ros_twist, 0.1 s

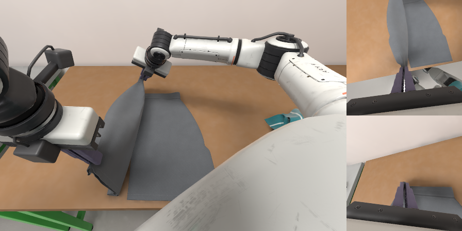R 682 -283 918, 64 -1 -77, -56 -69 -46, 6. L 365 1 1007, 13 -11 -99, -62 -78 0, 5. Base. Head -36 49. Camera 134 -46 1328, 54 -38 -75, -58 -81 0

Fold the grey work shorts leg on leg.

right_twist: {linear: {x: 0.051, y: 0.125, z: 0.001}, angular: {x: 0.01, y: 0.00, z: 0.20}}
right_gripper: {position: 0.006}
left_twist: {linear: {x: -0.002, y: 0.066, z: 0.000}, angular: {x: -0.01, y: -0.02, z: 0.21}}
left_gripper: {position: 0.000}
cmd_vel: {linear: {x: -0.004, y: 0.000}, angular: {z: -0.18}}
head: {pan: 0.00, tilt: 0.00}
